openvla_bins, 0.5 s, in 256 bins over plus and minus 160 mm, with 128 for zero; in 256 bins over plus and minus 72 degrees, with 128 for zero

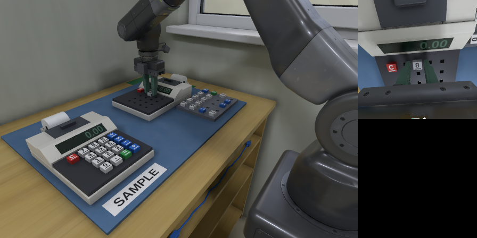R -107 -107 811, -1 87 50, 81 30 -51, 27. Base. Camera 377, 1 -86 -50

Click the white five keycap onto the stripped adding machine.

150 106 102 128 111 118 62 128 128 128
